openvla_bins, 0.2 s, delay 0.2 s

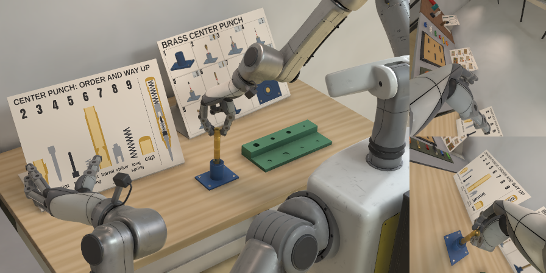R 32 -18 1736, 1 84 54, -95 -15 26, 13, tips 16 34 134, 25 64 135, 7 64 135, -11 46 60. L -262 54 1243, -22 -58 78, 97 -22 11, 104, tips 9 10 133, 25 -112 135, 6 -113 135, -11 -113 131. Base. Camera 1072, -1 -84 -54

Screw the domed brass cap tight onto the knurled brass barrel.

127 128 128 127 67 91 53 127 126 128 128 130 128 128 130 128 128 128 128 128 128 128 128 128 128 255 128 128 128 128 128 128 128 128 128 128 128 128 128 128 128
